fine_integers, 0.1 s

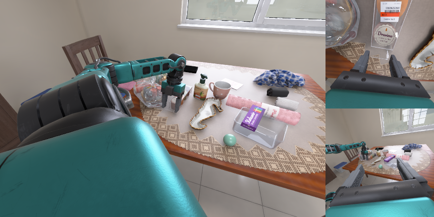R 366 -85 292, 35 93 -7, 94 -35 2, 94. L 348 543 49, -15 -9 -99, 56 -83 -1, 58. Camera 78 77 470, 34 70 -63, 90 -44 0
36582,-8511,29184,-15237,-10781,-14425,9400,34830,54307,4868,29493,9086,-2572,5784

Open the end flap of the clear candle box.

36568,-8517,29192,-15235,-10780,-14428,9400,34307,54116,4775,29778,9266,-1273,5784
